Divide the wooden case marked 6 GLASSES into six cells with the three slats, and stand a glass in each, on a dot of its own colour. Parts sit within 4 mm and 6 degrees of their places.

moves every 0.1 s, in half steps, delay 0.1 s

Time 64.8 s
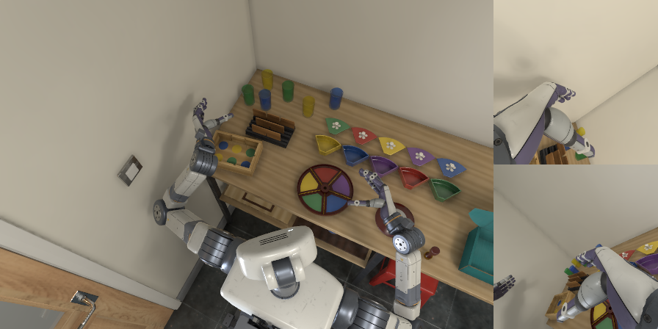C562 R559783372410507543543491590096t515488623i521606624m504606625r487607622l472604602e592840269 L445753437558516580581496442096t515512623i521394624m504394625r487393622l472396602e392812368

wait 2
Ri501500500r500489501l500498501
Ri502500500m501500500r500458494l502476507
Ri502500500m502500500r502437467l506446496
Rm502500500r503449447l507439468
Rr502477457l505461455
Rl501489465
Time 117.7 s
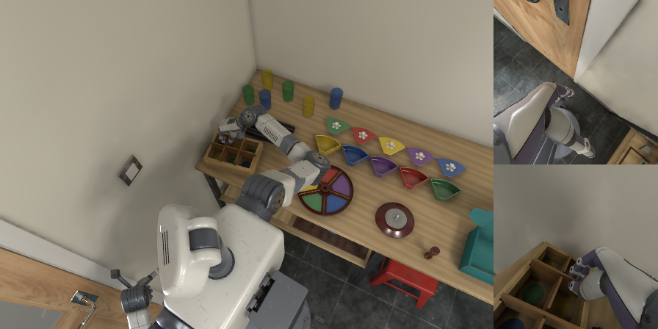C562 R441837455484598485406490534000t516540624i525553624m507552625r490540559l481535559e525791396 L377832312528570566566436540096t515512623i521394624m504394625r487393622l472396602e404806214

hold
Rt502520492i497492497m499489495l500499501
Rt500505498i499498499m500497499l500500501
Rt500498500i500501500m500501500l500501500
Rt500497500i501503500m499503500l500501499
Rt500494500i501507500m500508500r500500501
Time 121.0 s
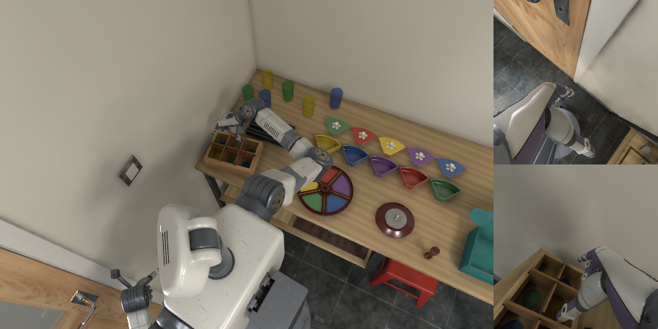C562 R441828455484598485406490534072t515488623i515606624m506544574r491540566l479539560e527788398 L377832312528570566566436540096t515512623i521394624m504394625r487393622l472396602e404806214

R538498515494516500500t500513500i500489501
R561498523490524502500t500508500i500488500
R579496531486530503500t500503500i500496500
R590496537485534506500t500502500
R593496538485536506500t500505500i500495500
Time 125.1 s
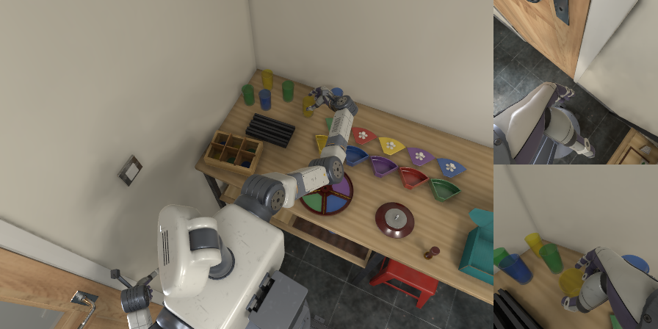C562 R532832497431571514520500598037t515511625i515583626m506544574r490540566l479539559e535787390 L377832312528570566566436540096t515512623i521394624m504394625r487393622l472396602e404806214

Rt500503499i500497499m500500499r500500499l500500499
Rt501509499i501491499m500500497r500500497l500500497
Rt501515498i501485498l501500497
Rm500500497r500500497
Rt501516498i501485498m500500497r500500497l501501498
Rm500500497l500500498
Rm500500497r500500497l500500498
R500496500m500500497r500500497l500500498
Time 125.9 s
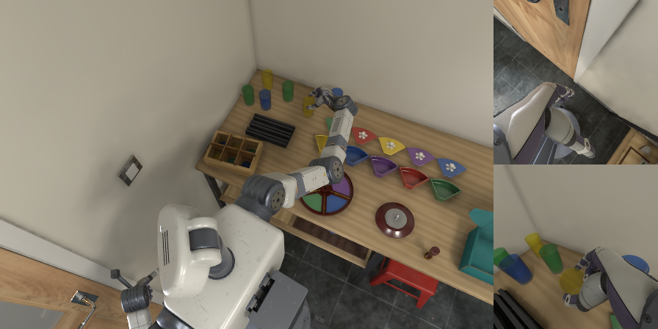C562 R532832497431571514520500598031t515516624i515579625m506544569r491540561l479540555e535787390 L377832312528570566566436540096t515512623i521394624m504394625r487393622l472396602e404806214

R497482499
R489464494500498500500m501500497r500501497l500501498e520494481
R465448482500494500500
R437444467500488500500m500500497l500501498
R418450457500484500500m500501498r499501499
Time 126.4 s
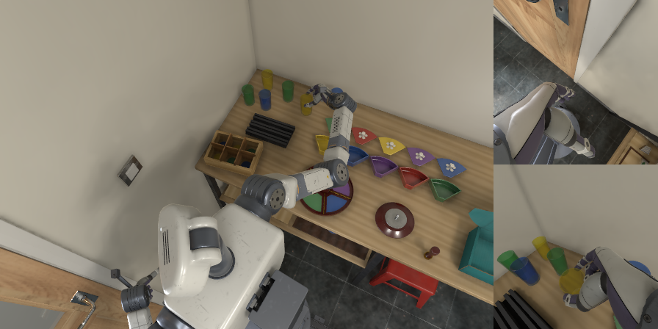C562 R527824495431571512517500599031t515516624i515579625m507544565r491541557l479541552e539787387 L377832312528570566566436540096t515512623i521394624m504394625r487393622l472396602e404806214

R406456454500482500500
R401464453501482502500
R401470452501482502500r500502499l500501500
R403474451500482500500
R400474450498482501500
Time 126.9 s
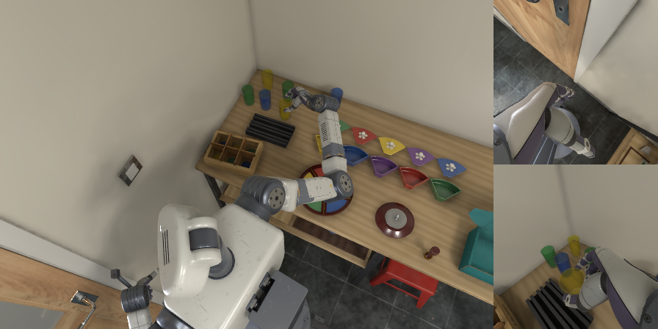C562 R503815483430571502502500600031t515516624i515579625m507545563r490543556l478542551e542790376 L377832312528570566566436540096t515512623i521394624m504394625r487393622l472396602e404806214

R398474450499482503500e504502488
R400476450501480502500
R401476452500480500500
R401476452500482500500
R398474450500482500500
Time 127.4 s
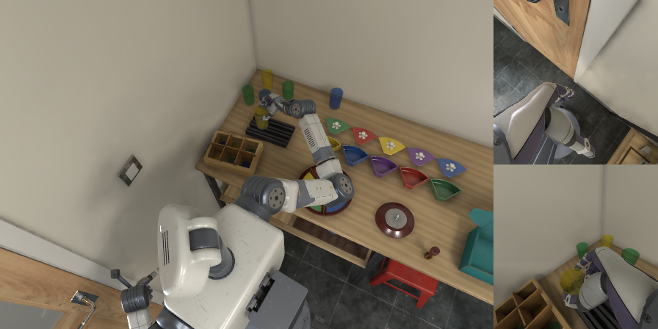C562 R477808470430571490486500599031t515516624i515579625m507545563r490543556l478542551e542791374 L377832312528570566566436540096t515512623i521394624m504394625r487393622l472396602e404806214

R400476450500482500500
R401476452500482500500
R401478452499482503500
R401480452499482503500
R398480450500480500500
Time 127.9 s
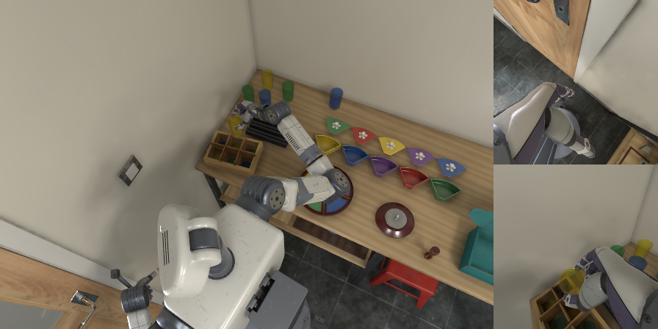C562 R452803456432571479471500596031t515516624i515579625m507545563r490543556l478542551e539792378 L377832312528570566566436540096t515512623i521394624m504394625r487393622l472396602e404806214

R401484452500482500500
R409492457500484500500
R433504467500488500500
R459510478500492500500
R483510490
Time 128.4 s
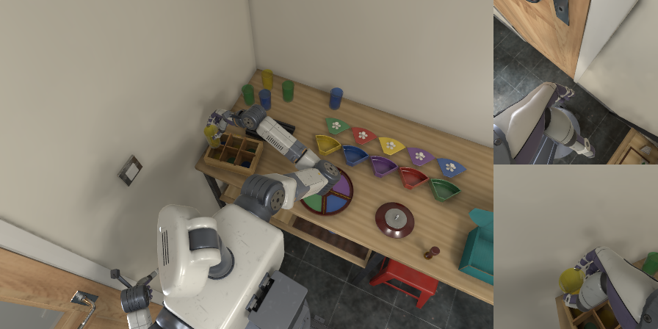C562 R430801446436571471458500591031t515516624i515579625m507545563r490543556l478542551e533792387 L377832312528570566566436540096t515512623i521394624m504394625r487393622l472396602e404806214

hold
R500500500
hold
R500502500
R500516500
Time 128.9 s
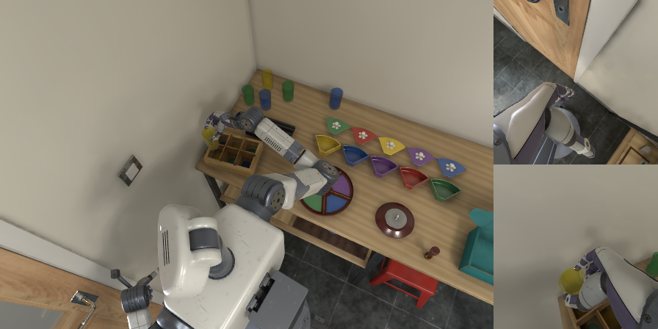C562 R429802445436571470457500591031t515516624i515579625m507545563r490543556l478542551e532793387 L377832312528570566566436540096t515512623i521394624m504394625r487393622l472396602e404806214

R501534497
R501552497
R500562500
R500570500
R500570500
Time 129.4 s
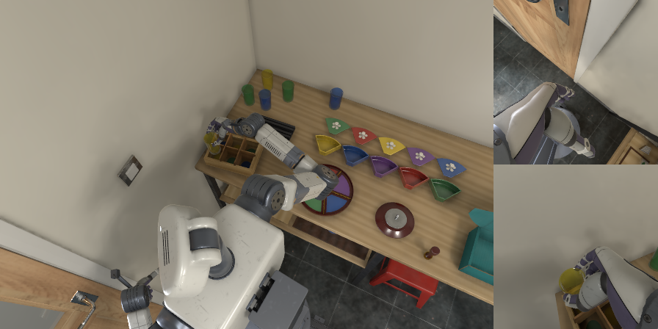C562 R429814445436571470457500590031t515516624i515579625m507545563r490543556l478542551e531795384 L377832312528570566566436540096t515512623i521394624m504394625r487393622l472396602e404806214

R500568500
R500562500
R500546500
R502528499
R502512499
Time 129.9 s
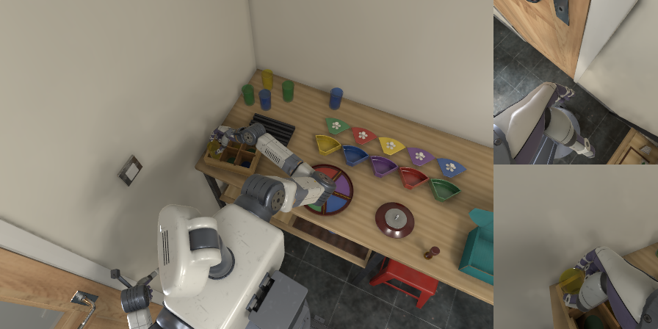C562 R429829445436571470457500590031t515516624i515579625m507545563r490543556l478542551e529799379 L377832312528570566566436540096t515512623i521394624m504394625r487393622l472396602e404806214

R502504499500500500500
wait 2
Rt501511499i501489499
Rt500504500i500496500
R499502498t500499500i500501500
Rt500497500i500503500
Rt500495500i500505500
Rt500491500i500508500m500499505r500498504l501498503
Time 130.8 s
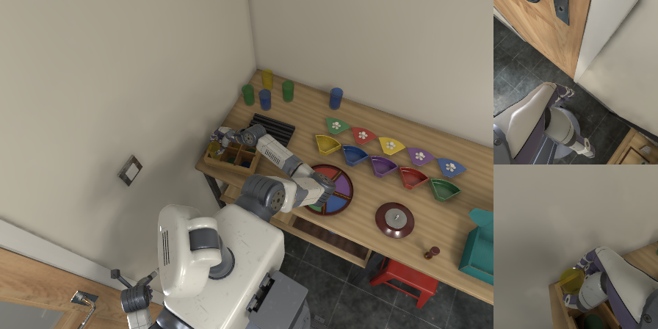C562 R429830445436571470457500590034t515514625i515581625m507545563r490543556l478542551e529799379 L377832312528570566566436540096t515512623i521394624m504394625r487393622l472396602e404806214

Rt500493500i500506500m500498507r500499503l500499503
Rt500496500i500502500m500498507r500498507l500499504
R500496500m500500506r500499504l500499502
R501482502r500500504l500500502
R501466502m499501503r500500502l501498503
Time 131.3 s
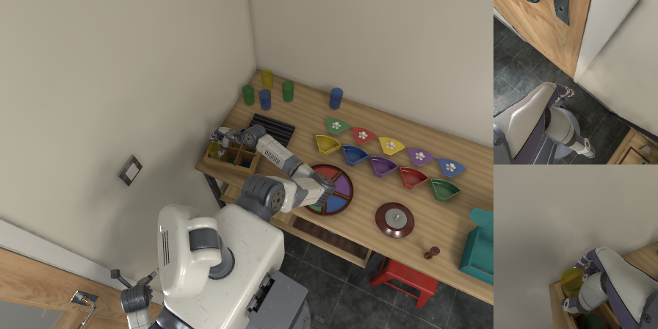C562 R429830444436571470457500590044t515506625i515588626m507543571r490541562l478540555e529799379 L377832312528570566566436540096t515512623i521394624m504394625r487393622l472396602e404806214

R504460505r500500502
R511464511500502500500m500500501r500500502l501499503
R528472527500508500500r500500502
R546484544500514500500r500499501
R563490561500518500500
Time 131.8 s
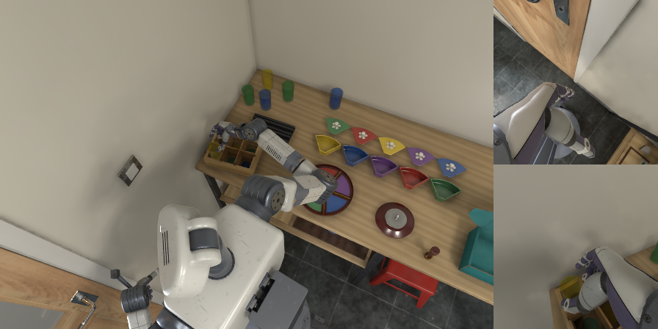C562 R431822447436571471459500591045t515506625i515587626m506543574r490541565l479539559e531797381 L377832312528570566566436540096t515512623i521394624m504394625r487393622l472396602e404806214

R571494569500520500500
R574498571500520500500
R574502571500522500500
R577502573500522500500
R578502576500522500500
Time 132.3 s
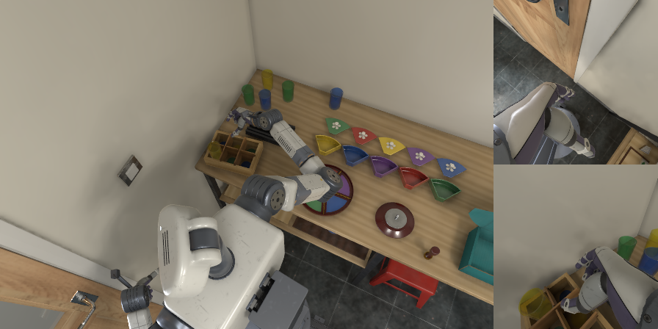C562 R449820464432571483476500597045t515506625i515587626m506543574r490540566l479539559e534794381 L377832312528570566566436540096t515512623i521394624m504394625r487393622l472396602e404806214

R580502576500522500500
R581502577500524500500
R581502577500524500500
R579504578502524499500
R578504576502524499500
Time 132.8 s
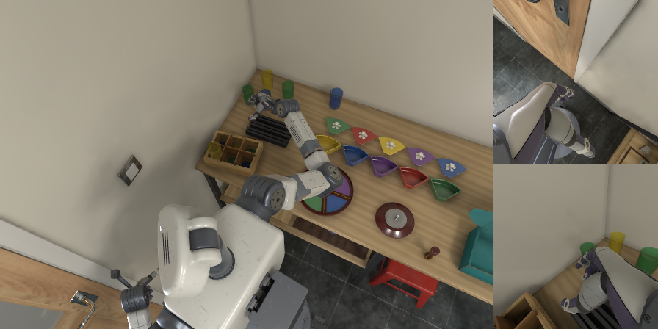C562 R469821485429570496495500600045t515506625i515587626m506543574r490540566l479539559e534792385 L377832312528570566566436540096t515512623i521394624m504394625r487393622l472396602e404806214

R578502576500524500500
R575504573500522500500e493478535
R569502569500520500500
R555504551501516497500
R538502534501512497500
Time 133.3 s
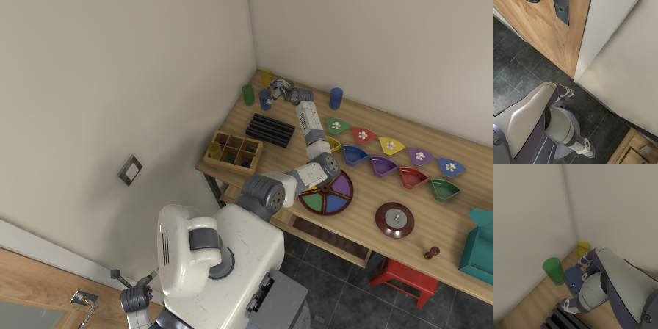C562 R488821504429570510514500599045t515506625i515587626m506543574r490540566l479539559e532788393 L377832312528570566566436540096t515512623i521394624m504394625r487393622l472396602e404806214

R517500517
R505498507500502500500
R500500500
hold
R498504501
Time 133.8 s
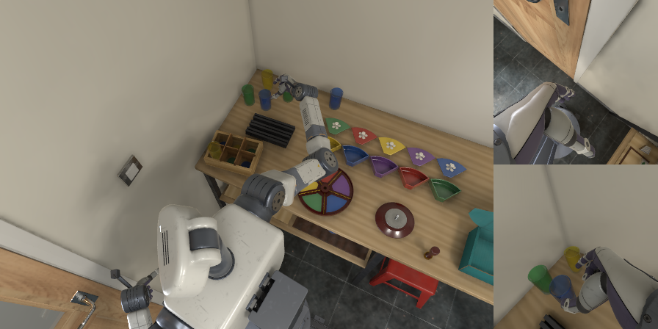C562 R493822509431571514520500598045t515506625i515587626m506543574r490540566l479539559e531786396 L377832312528570566566436540096t515512623i521394624m504394625r487393622l472396602e404806214

R488512503
R477522503
R467534505
R462540507
R464536508
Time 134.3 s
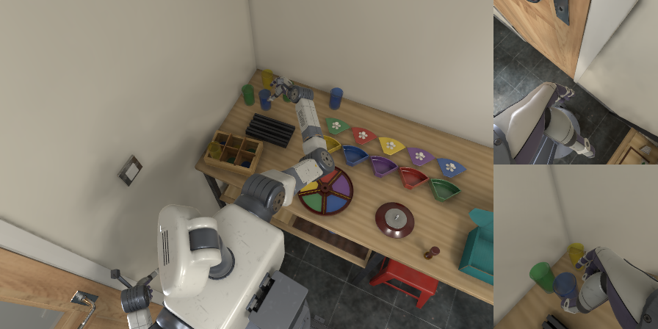C562 R489827510431571514520500598045t515506625i515587626m506543574r490540566l479539559e528788397 L377832312528570566566436540096t515512623i521394624m504394625r487393622l472396602e404806214

R472528505
R486516502
hold
R500500500
hold
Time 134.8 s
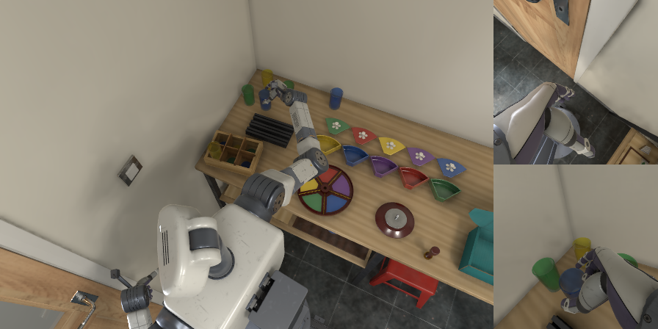C562 R484832510431571514520500598045t515506625i515587626m506543574r490540566l479539559e523790399 L377832312528570566566436540096t515512623i521394624m504394625r487393622l472396602e404806214

Rt500504500i500495500
Rt500510500i500489500
Rt500510500i500489500
Rt500509500i500495500
Rt501500500
Rt501505499i501492499m500500498r500501498l500500499
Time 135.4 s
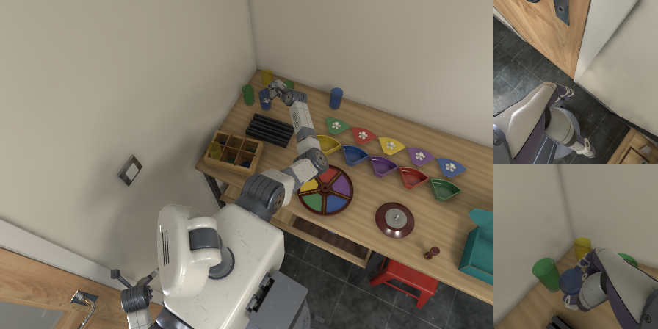C562 R484832511431571514520500598033t515513625i514579626m506543574r490540566l479539559e523790399 L377832312528570566566436540096t515512623i521394624m504394625r487393622l472396602e404806214

Rt501510499i502486498m500500497r500500497l500500497
Rt501512499i502486498m500500497l501500497
Rt501515498i502484498m500500497r500500497
Rt500516498m500500497r500500497l501501497
Rt501516498m500500497
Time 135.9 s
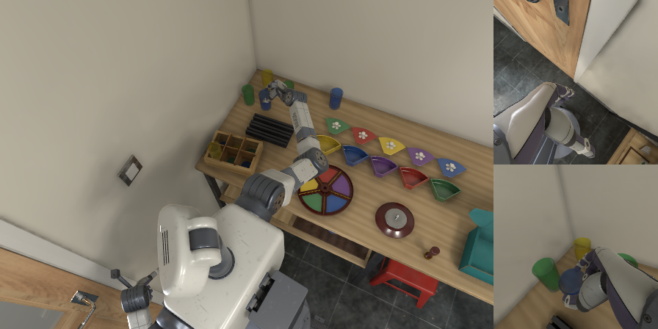C562 R484832511431571514520500598032t515513625i515577625m506543571r490540563l479539556e523790399 L377832312528570566566436540096t515512623i521394624m504394625r487393622l472396602e404806214

Rm500500497r500500497l500500498
Rm500500497l500500498
R500496500i501484497m500500497r500501497
R499484498
R496466495m500501497l500501499
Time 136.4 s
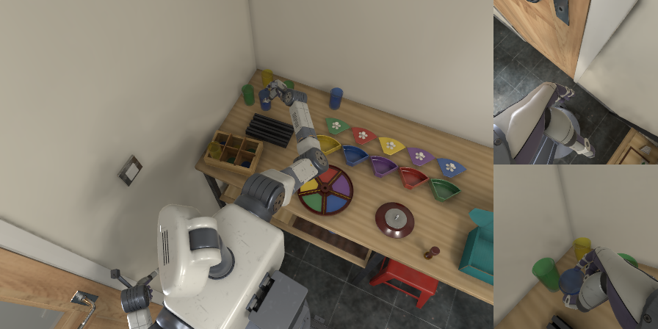C562 R484831511431571514520500598032t515514625i515577626m506544565r491541558l479540553e523790399 L377832312528570566566436540096t515512623i521394624m504394625r487393622l472396602e404806214

R483444483500494500500r499501499
R468432470500488500500
R453434452500482500500
R441444440500476500500t502515498r500501499l500501499
R433456434500474500500
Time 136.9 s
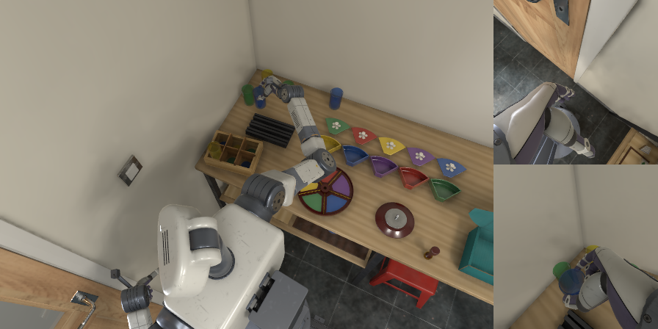C562 R476817503430571508511500599032t515514625i515577625m507545563r490542557l479541552e529788396 L377832312528570566566436540096t515512623i521394624m504394625r487393622l472396602e404806214

R430462433500474500500e518498486
R429470430501472502500e514498488
R428474428499472503500
R428476428498472501500
R428478428500472500500
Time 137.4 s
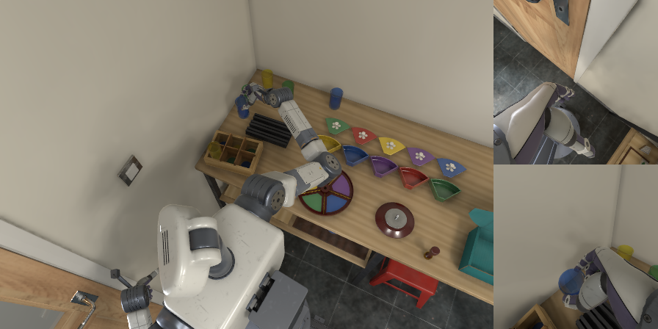C562 R458809485430571491487500599032t515513625i515577625m507545563r490542556l478542551e533788392 L377832312528570566566436540096t515512623i521394624m504394625r487393622l472396602e404806214

R429478430500472500500
R429480431498472501500
R431478435498474501500
R437482439500476500500
R451486453501482502500
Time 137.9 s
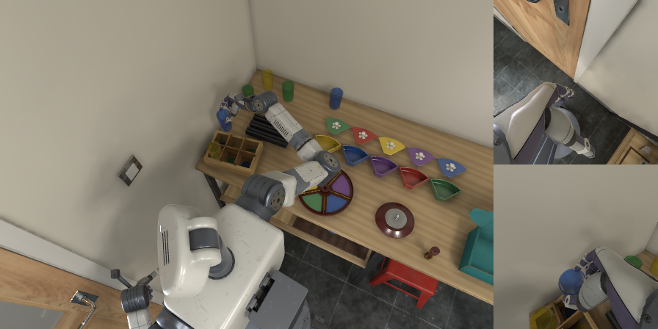C562 R440804466434571475464500593032t515513625i515577625m507545563r490542556l478542551e533787393 L377832312528570566566436540096t515512623i521394624m504394625r487393622l472396602e404806214

R468490468501488502500
R485494484500494500500
hold
hold
hold
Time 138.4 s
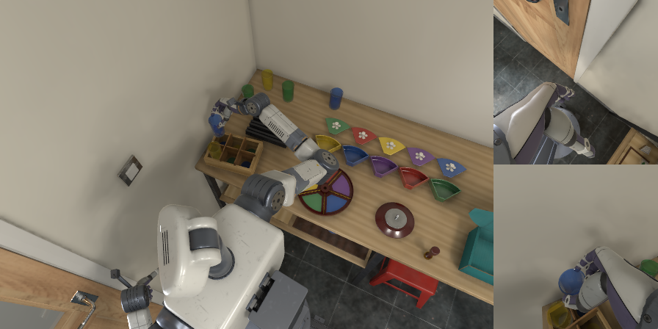C562 R434802460436571470457500590032t515513625i515577625m507545563r490542556l478542551e532787394 L377832312528570566566436540096t515512623i521394624m504394625r487393622l472396602e404806214

R500516500
R500534500
R499554498
R500564500
R500568500
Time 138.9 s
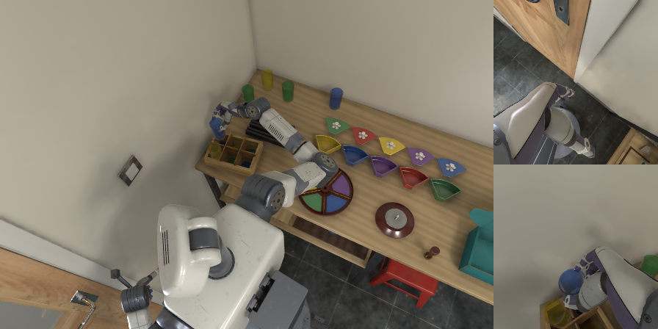C562 R434810460436571470457500590032t515513625i515577625m507545563r490542556l478542551e531789393 L377832312528570566566436540096t515512623i521394624m504394625r487393622l472396602e404806214

R502570499
R502566499
R500562500
R500546500t500516498r500501499
R500530500500500500500
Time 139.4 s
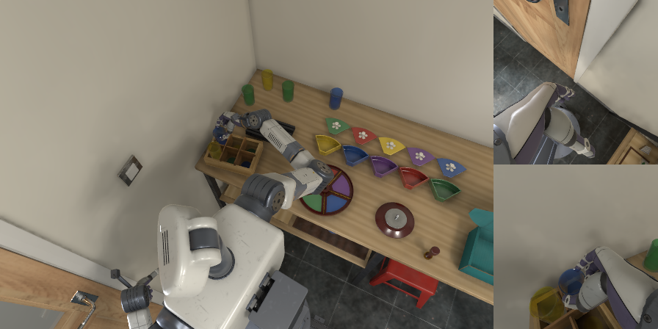C562 R434827460436571470457500590032t515513625i515577625m507545563r490542556l478542551e527795389 L377832312528570566566436540096t515512623i521394624m504394625r487393622l472396602e404806214

hold
R500504500
hold
hold
Rt501511499i501489499
Rt500504500i500496500
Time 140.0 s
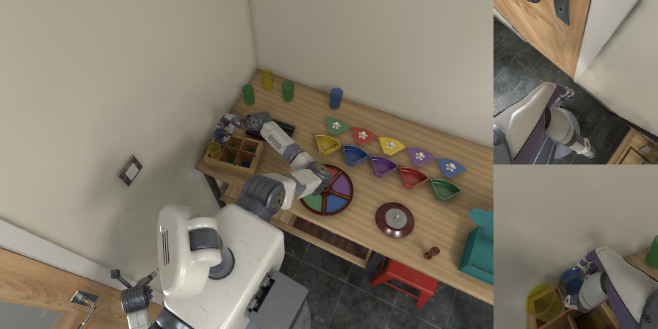C562 R434830460436571470457500590032t514514625i515577625m507545563r490543556l478542551e526796388 L377832312528570566566436540096t515512623i521394624m504394625r487393622l472396602e404806214

Rt500499500i500501500
Rt500497500i500503500
Rt500495500i500505500
Rt500491500i500510500m500499505r500498504l500499504
Rt500495500m500498507r500499503l500499503
Ri500504500m500499508r500498507l501498506
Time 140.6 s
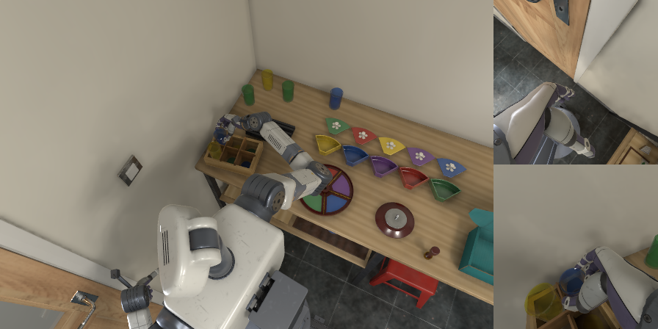C562 R434830460436571470457500590041t514508625i514584626m507544564r490542556l478541552e526796388 L377832312528570566566436540096t515512623i521394624m504394625r487393622l472396602e404806214

R500496500m500500506r500499504l500499503
R500482500t500501500m500501504l500500503
R500466500r500500502l500500502
R503460503
R512464508500504500500m500500501r500500502
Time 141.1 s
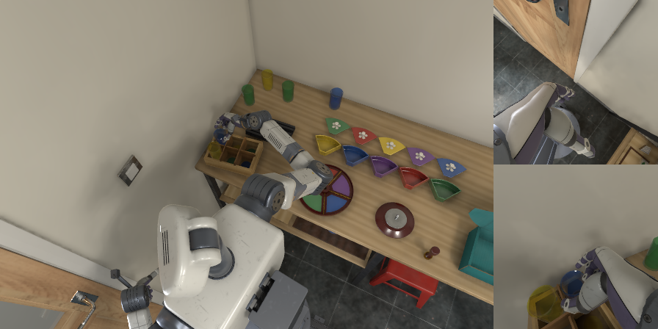C562 R434827460436571470457500590045t515506625i515588626m506544573r490541563l478540557e527795388 L377832312528570566566436540096t515512623i521394624m504394625r487393622l472396602e404806214

R534474521500510500500r500500502l501500501
R555484534500516500500e525486492
R573490546500522500500
R581494551500524500500r500500501
R586498552500526500500
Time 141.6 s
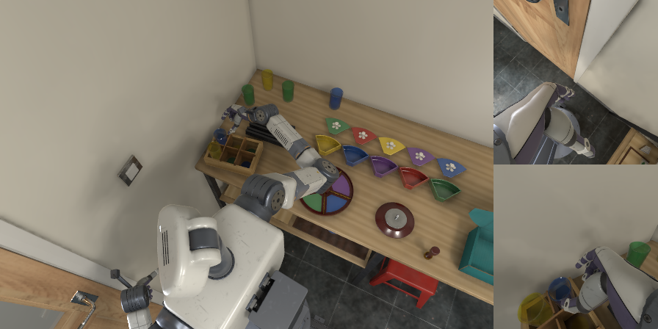C562 R444820467433571477467500594045t515506625i515588626m506544574r490541565l479539559e532792388 L377832312528570566566436540096t515512623i521394624m504394625r487393622l472396602e404806214

R588500553500528500500
R590502557500528500500
R592502558500528500500
R592502558500528500500
R592504558500528500500
